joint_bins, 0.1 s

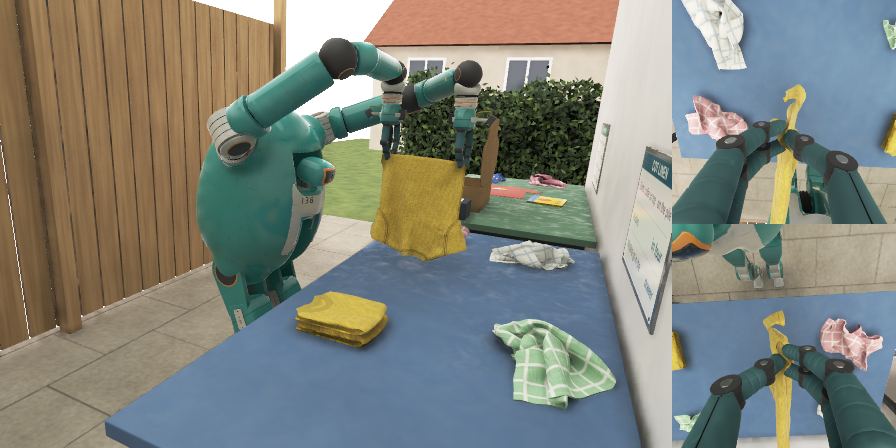R joints 136 21 -84 83 127 -85 -2, 320 140 1144, 0 0 -100, 0 100 0, 0, tips 0 -7 145, 12 6 146, -12 5 147. L joints 114 47 -77 70 -74 101 -42, 540 133 1142, 2 2 -100, -1 -100 -2, 0, tips 0 8 146, 12 -5 147, -12 -4 147. Torso joints 478. Base. Camera 794 -1176 1290, -42 87 -26, 89 45 4

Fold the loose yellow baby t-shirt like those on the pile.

125 129 127 132 125 131 130 0 128 128 128 128 128 128 128 128 128 125 128 128 129 127 126 129 0 128 128 128 128 128 128 128 128 128 128 128 128 128
